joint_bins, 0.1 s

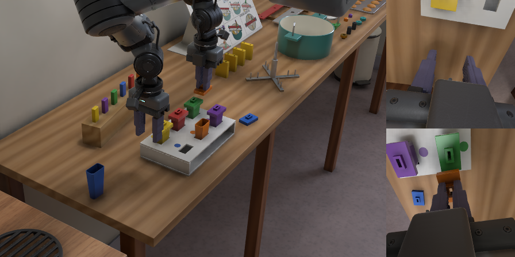R joints 71 19 -112 105 -67 -24 84, 326 -62 136, 0 0 -100, 100 1 0, 12. L joints 72 49 -116 114 -57 -26 55, 324 239 127, 0 0 -100, -100 8 0, 44. Torso joints 744. Base. Camera -379 1350 969, 39 -75 -53, -88 -48 4

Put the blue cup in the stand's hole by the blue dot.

126 117 130 126 122 127 141 0 133 136 123 122 134 136 113 120 128 128 128 128
